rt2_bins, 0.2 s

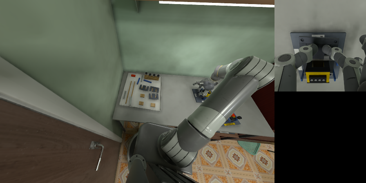R 616 -315 68, 0 0 -100, 99 16 0, 9, tips 0 -18 176, 30 95 176, 0 14 178, -30 98 175. Base. Camera 7 173 835, 52 13 -85, 24 -97 0

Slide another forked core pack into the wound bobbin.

0 129 128 129 128 128 128 255 128 128 128 128 128 128 128 128 128 128 128 128 128 128 128
